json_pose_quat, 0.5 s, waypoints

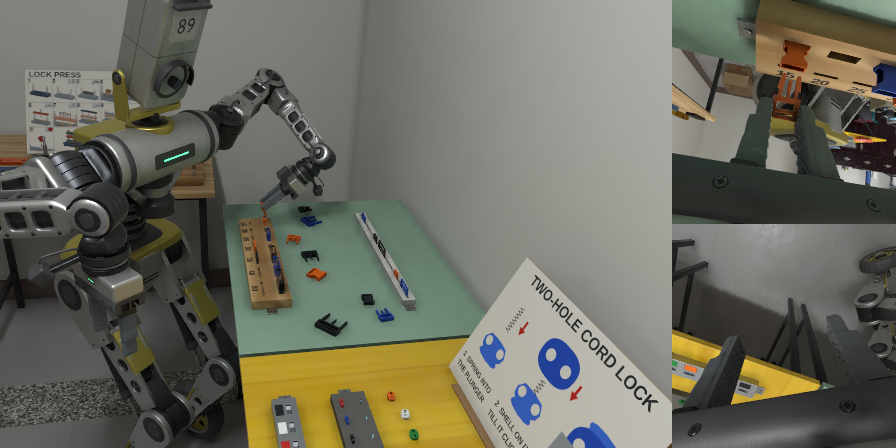R 381 -410 222, 0 0 -100, -98 17 0, 70. L 107 335 88, -55 -52 -66, 68 -73 0, 21. Base. Camera 995 -867 790, -43 78 -45, 86 51 7
{"right": {"position": [0.381, -0.410, 0.222], "rotation": [0.001, 0.643, -0.766, 0.003], "gripper": 0.070}, "left": {"position": [0.107, 0.335, 0.088], "rotation": [0.153, 0.847, 0.334, -0.385], "gripper": 0.021}, "base": [0.000, 0.000, 0.000]}

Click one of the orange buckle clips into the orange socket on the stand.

{"left": {"position": [0.106, 0.335, 0.079], "gripper": 0.000}}
